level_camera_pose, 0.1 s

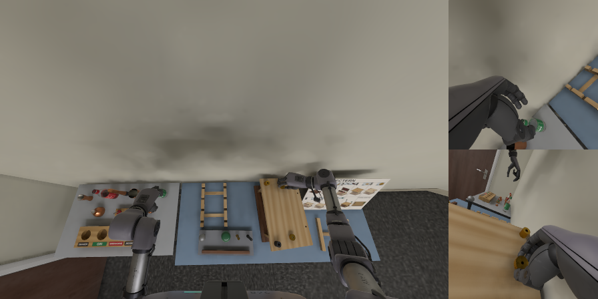R 340 882 143, -28 96 -6, -91 -24 35, 21, tips 15 29 124, 22 65 125, 5 65 124, -12 43 55, -28 40 51. L -306 723 52, -12 99 -7, -7 -8 -99, 42, tips 15 -19 124, 23 -75 126, 5 -75 125, -11 -40 66, -27 -37 59. Base. Head 0 67. Camera 1074, 0 92 39, 100 0 0
R585721286472596494409476535021t500500500i500500500m500500500r500500500l500500500 L424681263488599493493492401042t500500500i500500500m500500500r500500500l500500500 B500500500 E500500

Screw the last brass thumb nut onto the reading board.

R585720286472596494410476536006t505533486i498481493m500485493 Lm500499501 E501500
